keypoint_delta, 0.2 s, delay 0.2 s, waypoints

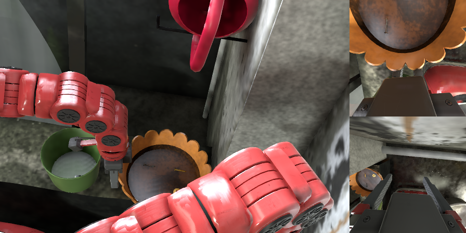R 197 731 249, 0 100 0, -12 0 -99, 80. L -59 991 514, 0 100 0, 9 0 -100, 22. Camera 1271, 7 81 58, 100 -9 0

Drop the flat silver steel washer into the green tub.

R499500500500499500500500500 L491418499497501522502501479
